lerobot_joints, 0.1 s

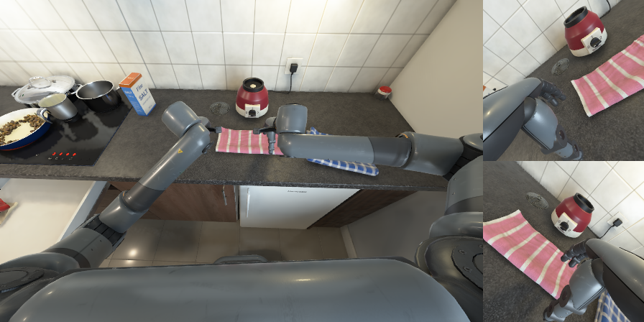R joints 57 66 -74 125 34 -69 83, 551 -126 1009, 0 0 -100, 100 0 0, 85, tips 17 -4 124, 28 97 125, 6 97 125, -17 98 121. L joints 22 29 -33 119 12 -90 47, 554 120 1017, 1 0 -100, -100 0 -1, 85, tips 16 4 124, 28 -97 125, 6 -97 125, -17 -98 121. Torso joints 746. Base. Head -2 55. Camera 122 -3 1490, 57 -2 -82, -3 -100 0
{"right_j1.pos": 56.6, "right_j2.pos": 65.6, "right_j3.pos": -74.4, "right_j4.pos": 124.8, "right_j5.pos": 34.3, "right_j6.pos": -69.2, "right_j7.pos": 83.3, "right_grip.pos": 88, "right_thumb_x.pos": 17.1, "right_thumb_y.pos": -4.2, "right_thumb_z.pos": 123.7, "right_index_x.pos": 28.2, "right_index_y.pos": 97.0, "right_index_z.pos": 125.1, "right_middle_x.pos": 5.6, "right_middle_y.pos": 97.4, "right_middle_z.pos": 124.9, "right_ring_x.pos": -17.1, "right_ring_y.pos": 97.5, "right_ring_z.pos": 121.3, "left_j1.pos": 22.0, "left_j2.pos": 29.3, "left_j3.pos": -33.2, "left_j4.pos": 119.0, "left_j5.pos": 11.9, "left_j6.pos": -90.4, "left_j7.pos": 46.8, "left_grip.pos": 88, "left_thumb_x.pos": 16.3, "left_thumb_y.pos": 3.9, "left_thumb_z.pos": 123.6, "left_index_x.pos": 28.2, "left_index_y.pos": -97.4, "left_index_z.pos": 124.6, "left_middle_x.pos": 5.6, "left_middle_y.pos": -97.3, "left_middle_z.pos": 124.7, "left_ring_x.pos": -17.1, "left_ring_y.pos": -97.6, "left_ring_z.pos": 121.3, "t1.pos": 745.9, "forward.pos": 0.0, "left.pos": 0.0, "turn_left.pos": 0.0, "pan.pos": -1.9, "tilt.pos": 55.1}

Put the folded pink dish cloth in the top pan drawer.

{"right_j1.pos": 56.7, "right_j2.pos": 65.6, "right_j3.pos": -74.4, "right_j4.pos": 124.9, "right_j5.pos": 34.2, "right_j6.pos": -69.4, "right_j7.pos": 83.4, "right_grip.pos": 88, "right_thumb_x.pos": 17.2, "right_thumb_y.pos": -4.2, "right_thumb_z.pos": 123.7, "right_index_x.pos": 27.9, "right_index_y.pos": 97.0, "right_index_z.pos": 125.1, "right_middle_x.pos": 5.6, "right_middle_y.pos": 97.6, "right_middle_z.pos": 124.9, "right_ring_x.pos": -16.9, "right_ring_y.pos": 97.8, "right_ring_z.pos": 121.3, "left_j1.pos": 21.9, "left_j2.pos": 29.4, "left_j3.pos": -33.1, "left_j4.pos": 119.2, "left_j5.pos": 12.0, "left_j6.pos": -90.3, "left_j7.pos": 46.8, "left_grip.pos": 88, "left_thumb_x.pos": 16.4, "left_thumb_y.pos": 3.9, "left_thumb_z.pos": 123.6, "left_index_x.pos": 27.9, "left_index_y.pos": -97.4, "left_index_z.pos": 124.7, "left_middle_x.pos": 5.6, "left_middle_y.pos": -97.5, "left_middle_z.pos": 124.7, "left_ring_x.pos": -16.9, "left_ring_y.pos": -97.9, "left_ring_z.pos": 121.3, "t1.pos": 745.9, "forward.pos": 4.1, "left.pos": -0.1, "turn_left.pos": -2.4, "pan.pos": -1.9, "tilt.pos": 55.1}
